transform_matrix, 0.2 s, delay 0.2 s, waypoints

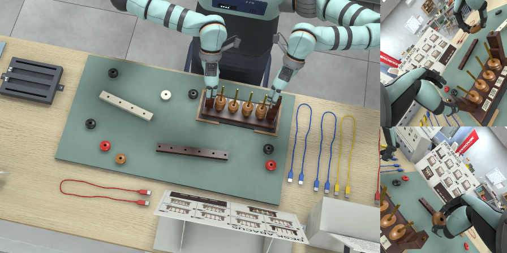R 527 -37 1059, 0 0 -100, 99 12 0, 26, tips 13 19 104, 18 59 105, 4 58 105. L 494 159 1053, 0 0 -100, -96 27 0, 50, tips 13 -8 105, 18 -70 106, 3 -70 105. Base. Camera 1327 0 2583, -40 -5 -92, -18 98 3
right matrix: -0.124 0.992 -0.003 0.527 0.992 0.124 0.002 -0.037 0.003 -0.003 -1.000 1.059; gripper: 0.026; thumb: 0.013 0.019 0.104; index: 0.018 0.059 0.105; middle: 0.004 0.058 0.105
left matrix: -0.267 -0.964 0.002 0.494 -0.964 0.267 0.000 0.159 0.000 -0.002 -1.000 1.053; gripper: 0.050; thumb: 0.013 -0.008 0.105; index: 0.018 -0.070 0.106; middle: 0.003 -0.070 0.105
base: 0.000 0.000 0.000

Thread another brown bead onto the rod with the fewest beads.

right matrix: -0.135 0.991 -0.003 0.497 0.991 0.135 0.004 0.041 0.004 -0.002 -1.000 1.059; gripper: 0.012; thumb: 0.014 0.034 0.100; index: 0.017 0.049 0.103; middle: 0.004 0.052 0.103
left matrix: -0.178 -0.984 0.000 0.477 -0.984 0.178 -0.004 0.238 0.004 0.000 -1.000 1.083; gripper: 0.051; thumb: 0.013 -0.007 0.105; index: 0.018 -0.071 0.106
base: 0.000 0.000 -0.001
